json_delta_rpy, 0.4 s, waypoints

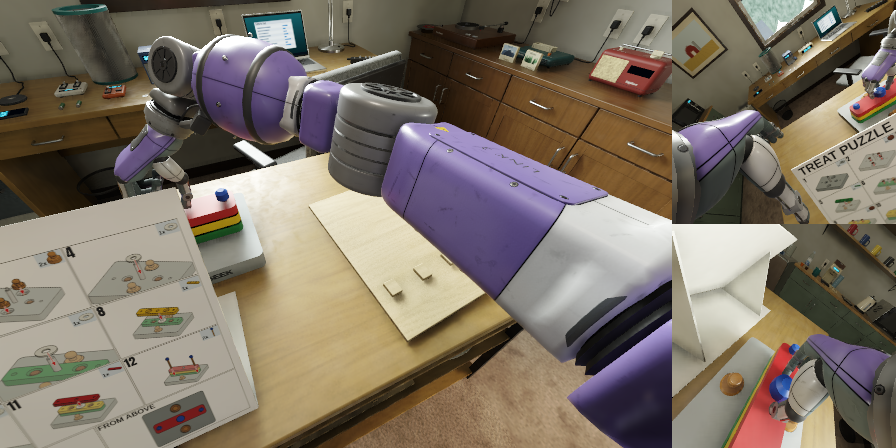R 628 57 119, 0 0 -100, 5 100 0, 27, tips 15 18 124, 15 75 125, 7 44 75, -10 41 66. L 453 397 348, 0 0 -100, -100 0 0, 96, tips 15 12 123, 21 -106 124, 4 -106 125, -13 -107 122. Base. Head -27 45. Camera 178 -37 440, 62 -32 -71, -46 -89 0

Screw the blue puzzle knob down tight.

{"right": {"position": {"x": 0.3, "y": 0.1, "z": 0.0}, "rotation": {"roll": -0.1, "pitch": -0.1, "yaw": -0.1}, "grip": 0.18, "thumb": {"thumb_x": 0.1, "thumb_y": 5.6, "thumb_z": 0.0}, "index": {"index_x": 0.1, "index_y": -8.7, "index_z": 0.0}, "middle": {"middle_x": 0.0, "middle_y": 0.0, "middle_z": -0.8}, "ring": {"ring_x": 0.0, "ring_y": 0.0, "ring_z": 0.1}}, "left": {"position": {"x": 0.1, "y": 0.3, "z": -0.2}}, "base": {"forward": 0.0, "left": 0.2, "turn_left": 0.0}}
